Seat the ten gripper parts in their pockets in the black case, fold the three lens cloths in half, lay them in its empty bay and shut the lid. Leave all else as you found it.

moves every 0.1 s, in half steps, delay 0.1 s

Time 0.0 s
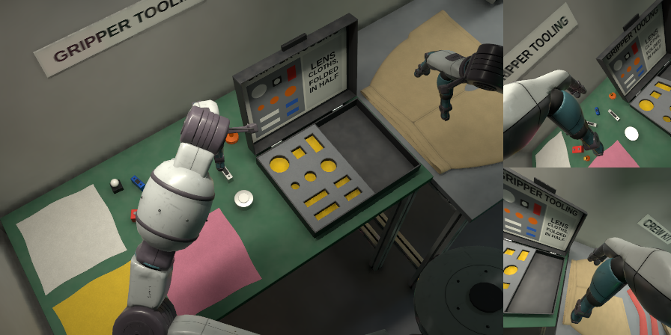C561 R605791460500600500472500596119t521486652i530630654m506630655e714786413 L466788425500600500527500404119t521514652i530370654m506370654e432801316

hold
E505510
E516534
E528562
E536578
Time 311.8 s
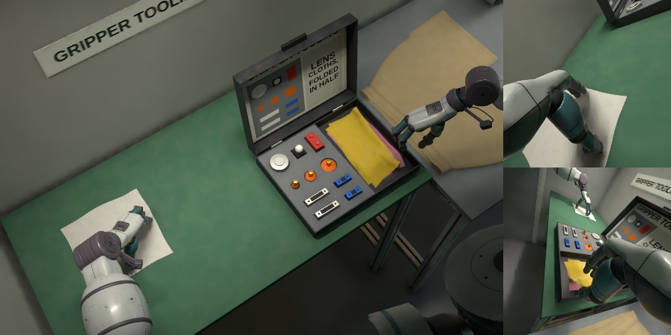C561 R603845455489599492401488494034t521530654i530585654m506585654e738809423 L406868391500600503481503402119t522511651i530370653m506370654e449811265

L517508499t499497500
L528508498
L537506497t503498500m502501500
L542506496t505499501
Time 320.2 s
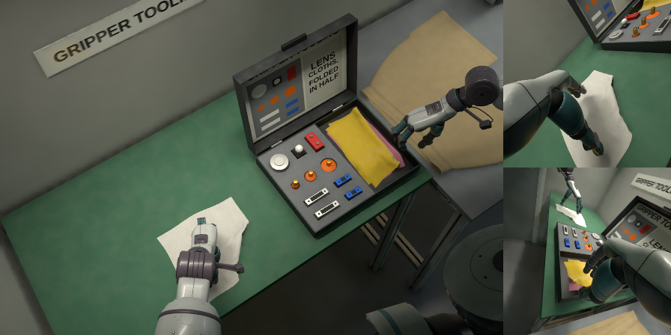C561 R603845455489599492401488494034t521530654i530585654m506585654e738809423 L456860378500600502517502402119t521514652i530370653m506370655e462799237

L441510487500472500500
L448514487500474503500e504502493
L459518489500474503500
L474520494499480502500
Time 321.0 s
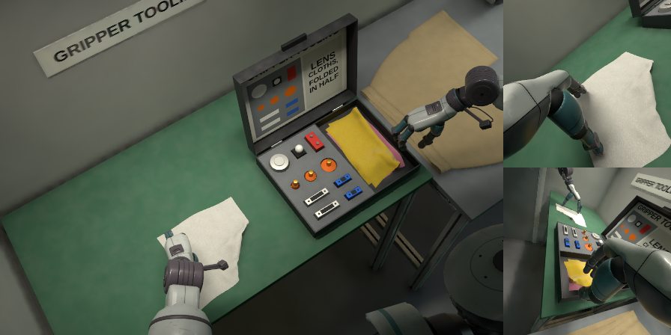C561 R603845456489599492401488494034t521530654i530585654m506585654e738809423 L442867375500600501543502410119t521514652i530370653m506370655e462798236

hold
L500502500
L500508500
L500512500502500501500
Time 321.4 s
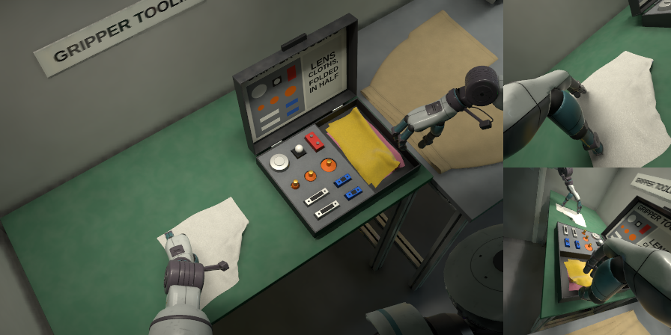C561 R603845455489599492401488494034t521530654i530585654m506585654e738809423 L442867375499600502542502409119t521514652i530370653m506370655e462798236

L500510500
hold
hold
hold
L498506499
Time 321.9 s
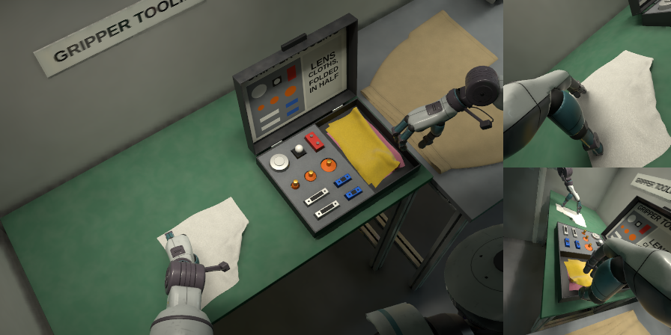C561 R603845455489599492401488494034t521530654i530585654m506585654e738809423 L442868375499600502543502410119t521514652i530370653m506370655e462798236

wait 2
L497506497
L491506495
L482506493
L475508489
L469506487t498500500
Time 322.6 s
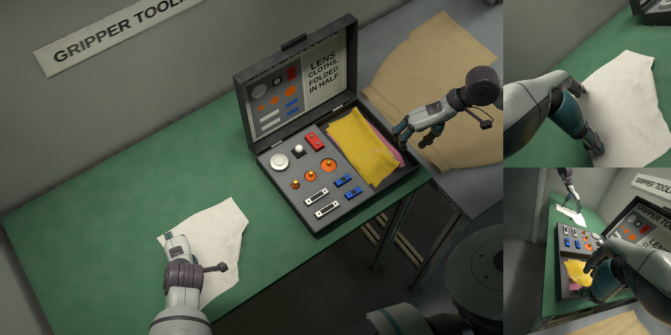C561 R603845455489599492401488494034t521530654i530585654m506585654e738809423 L440868374499600502542502410119t523514652i530370653m507369654e463797235

L468506486t498500500
L466506487501498498500t497500500
L468506489t496499500m498501500
L469508487
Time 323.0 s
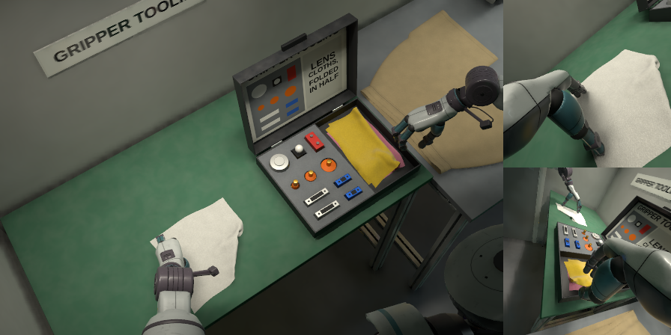C561 R603845455489599492401488494034t521530654i530585654m506585654e738809423 L433868372500600503543503410119t524515652i530370653m507369654e464797234

L469508487t495498500
L468506486m498500500
L466508487
L468508489t496498500
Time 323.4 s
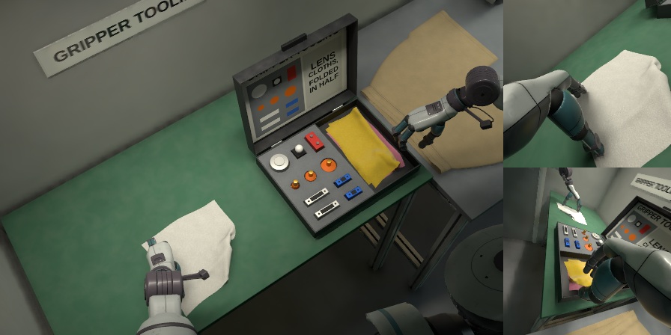C561 R603845455489599492401488494034t521530654i530585654m506585654e738809423 L428868370500600503543503410119t522515651i530370653m506370654e464796233

L468508489
L466508487
L468508486t496497500
L468508486
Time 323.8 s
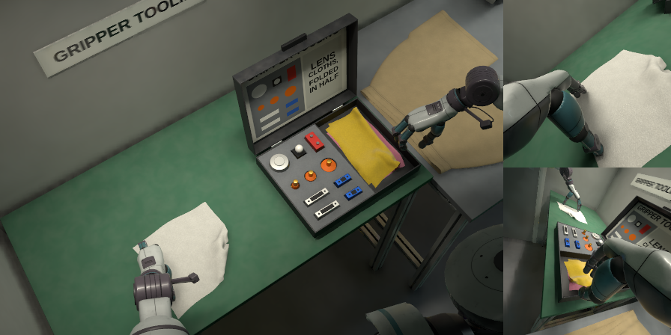C561 R603845455489599492401488494034t521530654i530585654m506585654e738809423 L422868367500600503543503410119t522515651i530370653m506369654e464796233

L469508487
L469508487t497497500
L475508489m499501501
L482508493t498497501
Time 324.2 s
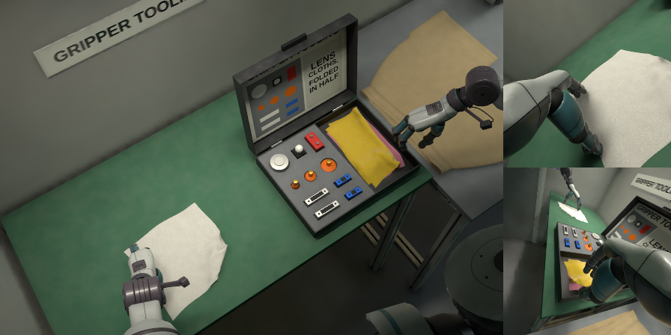C561 R603845455489599492401488494034t521530654i530585654m506585654e738809423 L417868365500600503543503410119t520513651i530370653m506369654e465795233

Lt497496501
Lt498494502
Lt498495501
hold
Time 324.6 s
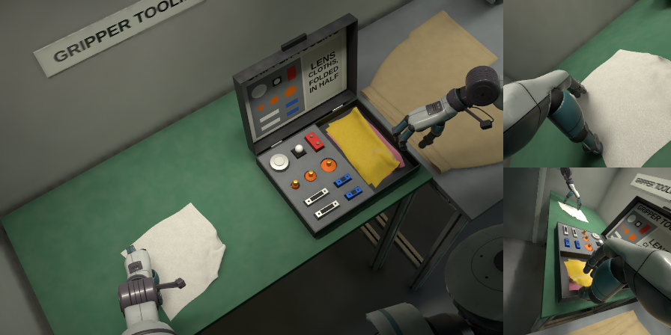C561 R603845455489599492401488494034t521530654i530585654m506585654e738809423 L416868365499600503543503410119t522511652i530370653m506369655e464795233

L496508499t497497500
hold
Lm498502500
hold
Lt498497500
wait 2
Lt499497501
hold
Lm499501501
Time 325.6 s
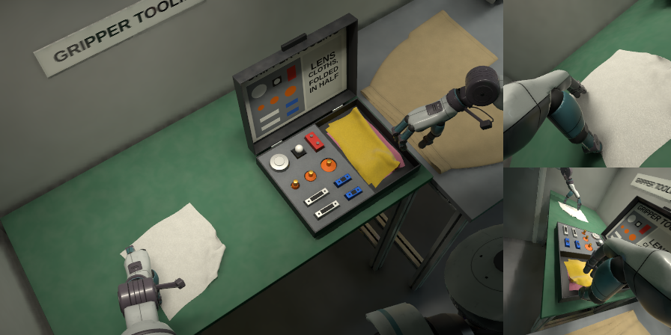C561 R603845455489599492401488494034t521530654i530585654m506585654e738809423 L416868365499600503543503410119t521510652i530370653m505370654e464795233

Lt499497501m500501501
Lt500497501
Lt500497500
Lt500498500
hold
Lm499501500
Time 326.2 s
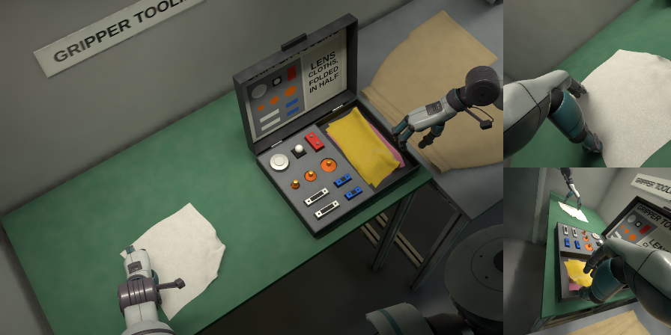C561 R603845455489599492401488494034t521530654i530585654m506585654e738809423 L416868365499600503543503410119t522511652i530370653m506370655e465795233

hold
hold
Lt500497501
hold
Lm499500500
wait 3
L493508499t500498500
L486508498
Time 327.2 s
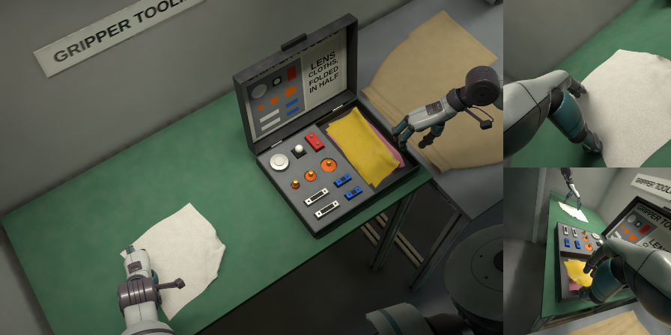C561 R603845455489599492401488494034t521530654i530585654m506585654e738809423 L415868365499600503543503410119t522510652i530370653m506370654e464795233

L477506499500500500500
L469506500m499500500
L464506499500502500500
L466506497
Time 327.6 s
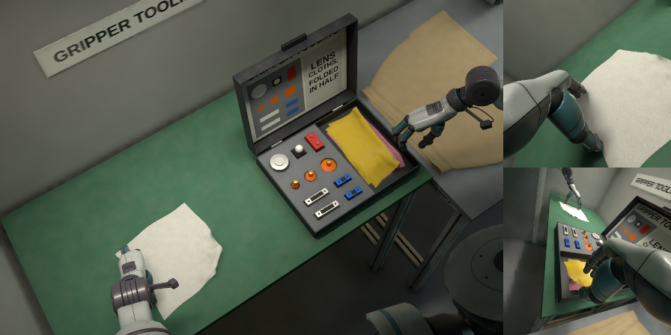C561 R603845455489599492401488494034t521530654i530585654m506585654e738809423 L410868365500600503542503409119t524509652i530370653m506370654e463796235

L466506497t497499500
L466506500499502502500
L466506500t496499500m500499500
L464506499
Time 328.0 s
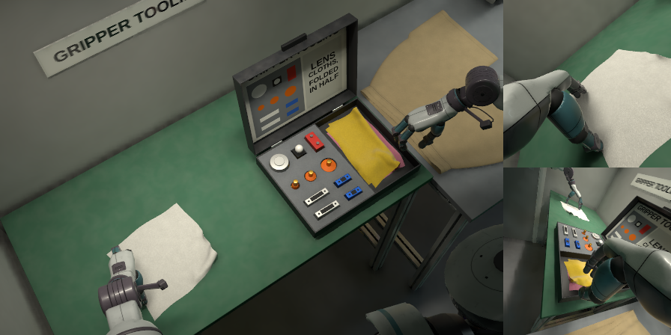C561 R603845455489599492401488494034t521530654i530585654m506585654e738809423 L403868365499600502541503409119t523509652i530370653m506370654e462797237

L464506499
L464506499498502499500m499499500
L470506498m498499500
L477506499499500502500
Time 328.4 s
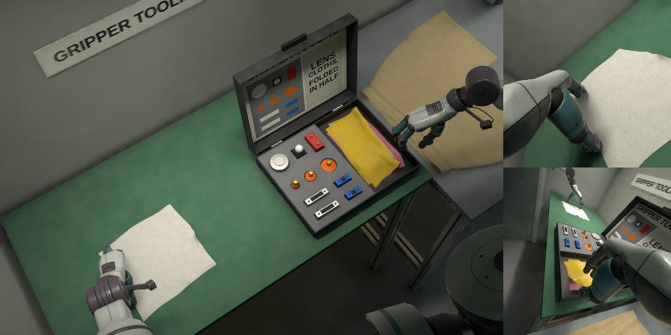C561 R603845455489599492401488494034t521530654i530585654m506585654e738809423 L398868364500600502540502408119t521509652i530370653m507370654e460799239

L486506498499500502500
hold
Lm498499501
hold
hold
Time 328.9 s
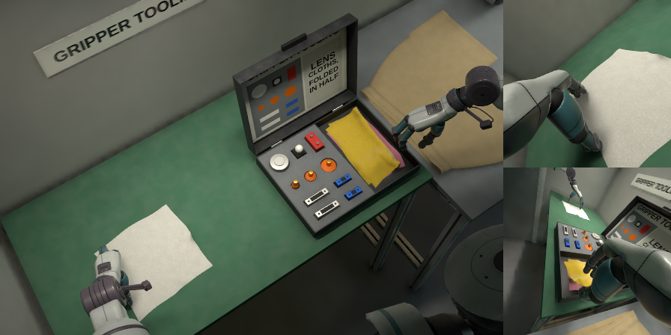C561 R603845455489599492401488494034t521530654i530585654m506585654e738809423 L396868364499600502540502408119t521509652i530370653m506370655e460799240

hold
Lt499500500
hold
Lt500499500
L499502502500500500500
L499492502m499500499
L499480502498498499500
L510474506t500502500m501501499
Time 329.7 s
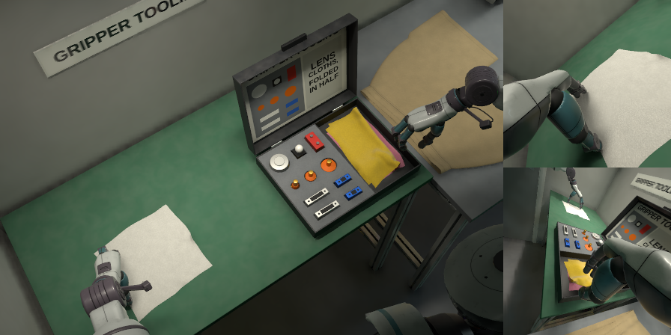C561 R603845455489599492401488494034t521530654i530585654m506585654e738809423 L396867364499600502540503408118t521508652i530370653m504369655e460799240

L524476515500496500500t500504500m501500500
L542482528500496500500t500505500
L557488535500496500500
L569494542500496500500
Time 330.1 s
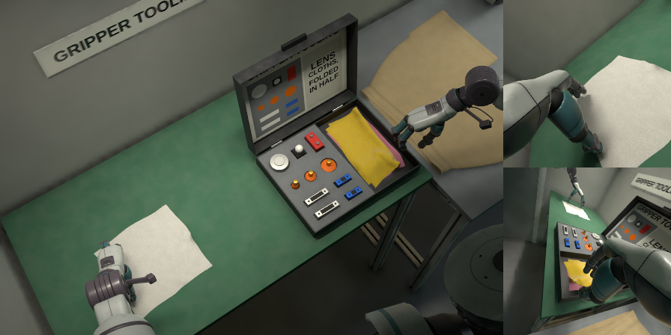C561 R603845455489599492401488494034t521530654i530585654m506585654e738809423 L404862369499600502543502410119t521514652i530370653m505369654e460797240

L572496545500496500500e494504510
L569496545500496500500e491510514
L565498541500496500500
L563502540500496500500
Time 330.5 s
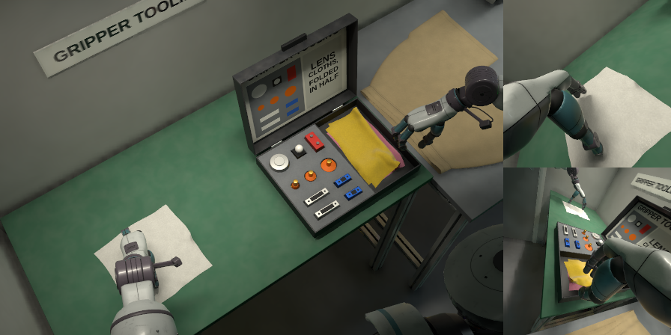C561 R603845455489599492401488494034t521530654i530585654m506585654e738809423 L417861377499600502545502411119t521513652i530370653m505370654e459798243

L566504543
L568504544500498500500
L565508541500496500500
L556510536500496500500
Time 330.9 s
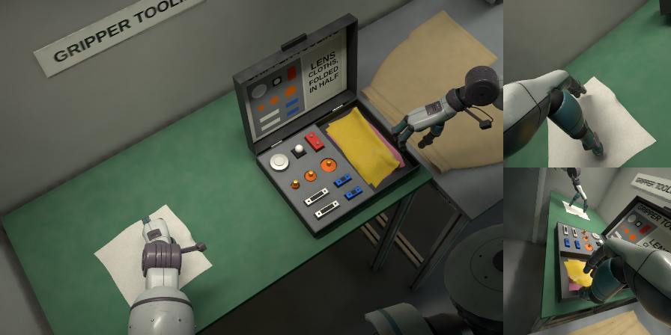C561 R603845455489599492401488494034t521530654i530585654m506585654e738809423 L430862386498600502547502412119t521513652i530370653m505369654e456800248

L544512529501496498500
L529518519
L516524509
L506520502
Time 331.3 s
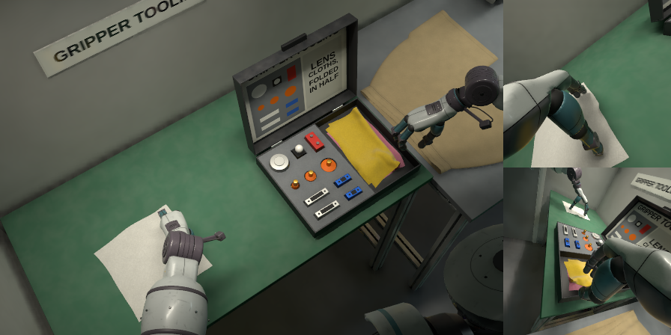C561 R603845455489599492401488494034t521530654i530585654m506585654e738809423 L439865392499600502550503413119t521513652i530370653m505370654e454802252

hold
hold
hold
L500502500
L500506500
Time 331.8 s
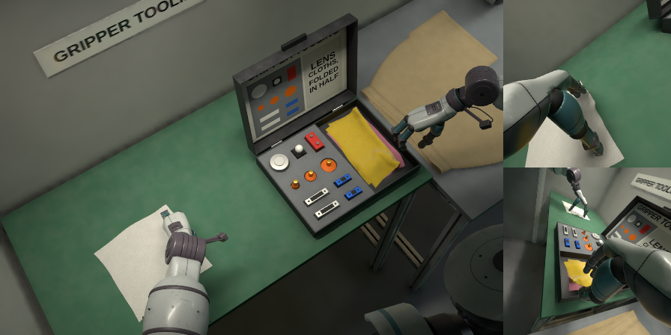C561 R603845455489599492401488494034t521530654i530585654m506585654e738809423 L439867392499600502550503413119t521513652i530370653m505370654e454802252

L500510500
L500510500
L500510500
Lt501500500
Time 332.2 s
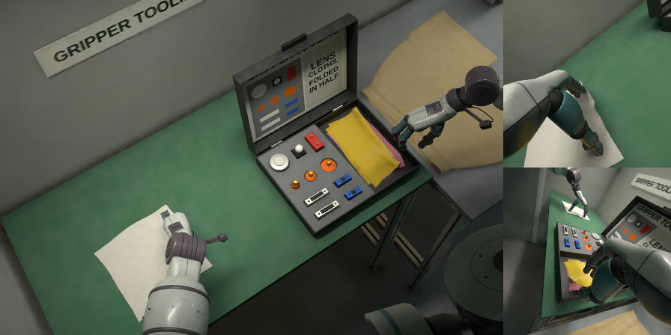C561 R603845455489599492401488494034t521530654i530585654m506585654e738809423 L439868392499600502550502413119t521514652i530370653m505369654e454802252

L500508500m501500500
hold
Lt501500500
Lm501501501
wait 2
L503506503
L510506503
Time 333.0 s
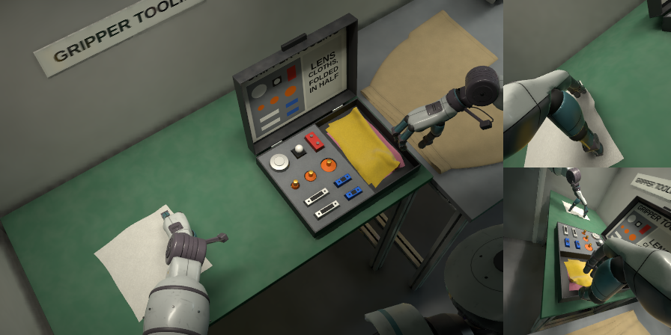C561 R603845455489599492401488494034t521530654i530585654m506585654e738809423 L439868392499600502550503413119t521514652i530370653m506370655e454802252

L519508505t502499500
L528508508
L533506510
L535506511
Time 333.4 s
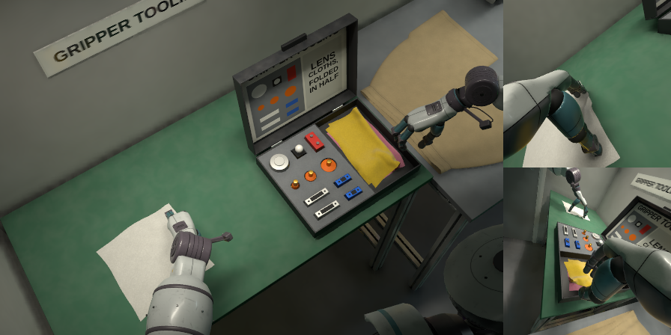C561 R603845455489599492401488494034t521530654i530585654m506585654e738809423 L444868393499600502550503413119t520514651i530370653m506369655e453802253

L537506512t505500500
L537506512m501502500
L535508511500500500500t505499500
L535508511t504498500
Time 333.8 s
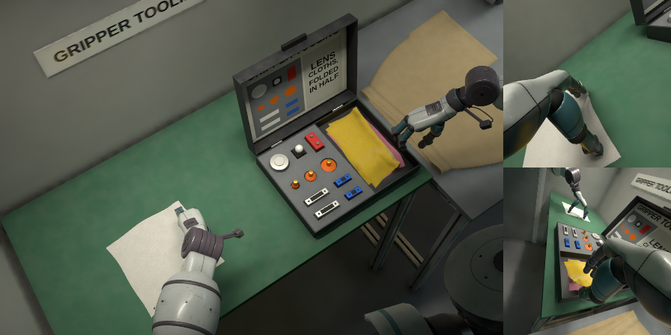C561 R603845455489599492401488494034t521530654i530585654m506585654e738809423 L450868395498600503550503413119t520514651i530370653m506369654e452803256

L536506510t505497501
L536506510t508496501
L533506510m501502501
L526508509500500500500t506497501
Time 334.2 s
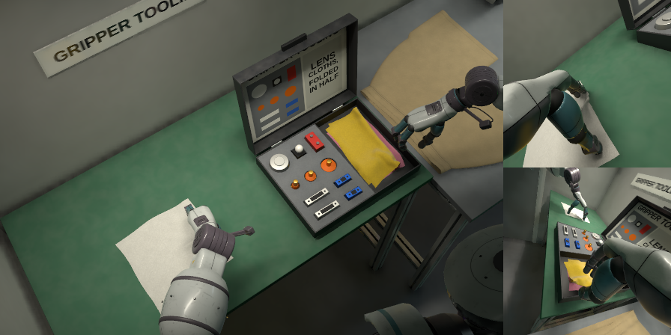C561 R603845455489599492401488494034t521530654i530585654m506585654e738809423 L457868397498600502549503413119t523511651i530370653m506370655e451805258

L519508505
L512508505
hold
hold
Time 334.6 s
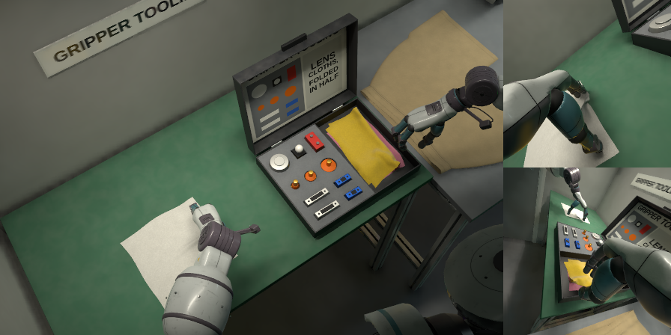C561 R603845455489599492401488494034t521530654i530585654m506585654e738809423 L459868397498600502549503413119t522510652i530370653m506370655e451805259

L504508501
hold
Lm500501500
hold
hold
hold
Lm501501500
Lt505499500
hold
hold
Lt505499501
hold
hold
hold
Lt505499500
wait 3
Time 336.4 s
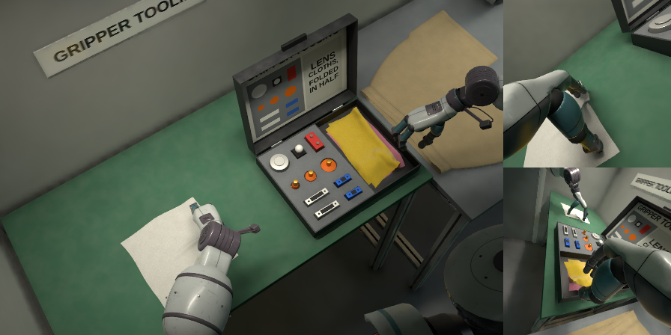C561 R603845455489599492401488494034t521530654i530585654m506585654e738809423 L459868397498600502549503413119t523510651i530370653m506370654e451805259

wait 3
Lt504499500
hold
L509506502
L516506503t503499501
L525506505501502498500
L529506506m500500501
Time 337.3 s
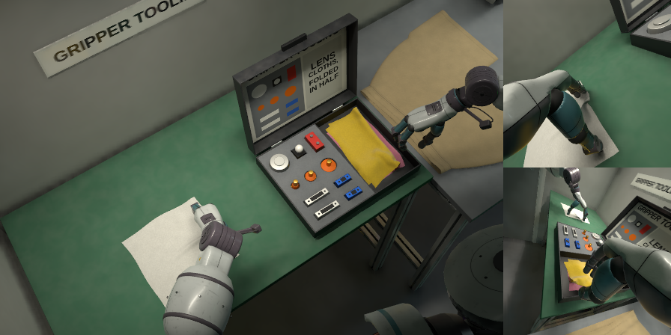C561 R603845455489599492401488494034t521530654i530585654m506585654e738809423 L461868398498600502549503413119t522510651i530370653m506370654e451806260

L532506506
L533506507
L533506507500502500500
L533506507t505500500m501502500
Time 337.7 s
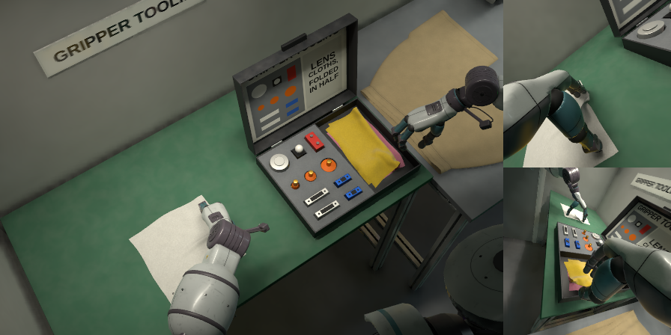C561 R603845455489599492401488494034t521530654i530585654m506585654e738809423 L467868399499600502548503412119t521509652i530370653m505369655e450807262

L535506506
L535506506501502498500
L533506504
L533506504
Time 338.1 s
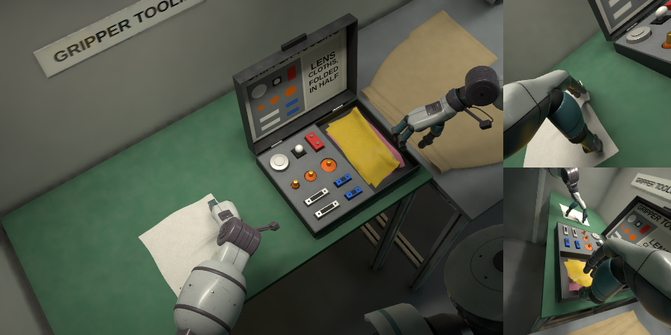C561 R603845455489599492401488494034t521530654i530585654m506585654e738809423 L474868400499600502546503412119t522509652i530370653m506370655e449808265

L533506507
L533506507501502498500
L527506505m500502500
L523504504t504500500
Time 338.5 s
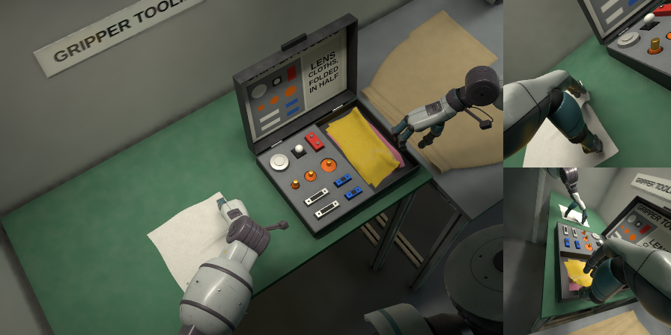C561 R603845455489599492401488494034t521530654i530585654m506585654e738809423 L479868401499600503546503411119t522509652i530370653m506370655e448810268

L516504503500500500500
hold
Lm501501500
Lm501500500
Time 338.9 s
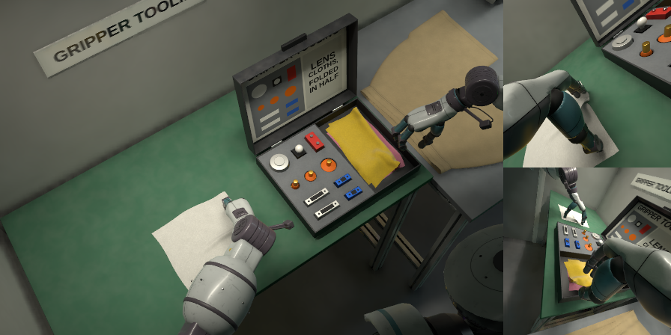C561 R603845455489599492401488494034t521530654i530585654m506585654e738809423 L481868401499600502545502411119t523509651i530370653m506370654e448811269

hold
hold
hold
hold
hold
hold
Lm501499500
hold
hold
hold
hold
hold
Lm500499500
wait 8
Lm500499500
hold
hold
hold
hold
R497490500 L500498500
R496480499 L500490500
R491472495 L500478500t501500500
R488470493 L500470500t497503501
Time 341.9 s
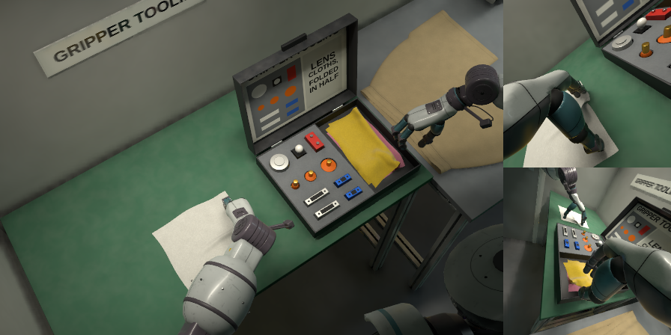C561 R602841455489599492401488494034t521530654i530585654m506585654e737808423 L481866401499600502545503411119t526509651i530370653m506369654e448810269

R491478492 L500478500t496504500m500501500
hold
hold
Lt499501500
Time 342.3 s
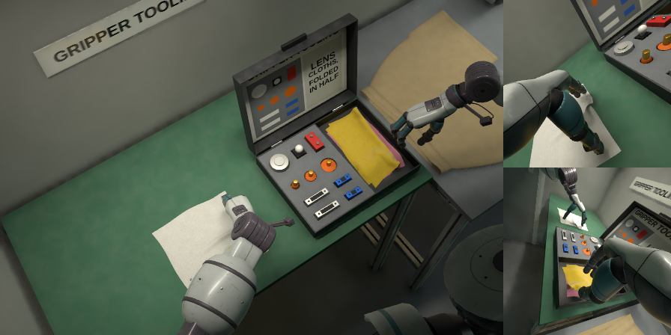C561 R601839454489599492401488494034t521530654i530585654m506585654e736807424 L481863401499600503545503411119t522513652i530370653m506370654e448810269

hold
R497498497t500499500i500501500m500501500 Lt499492501i500501500m500502500
R480492486503496497500t500496500i500504500m500505500 L493498502500508500500t500488501i500505501m500505500
R459486474505492494500t500492500i500508500m500508500e462474523 L485494503500516500500t500487501i500508501m500508500
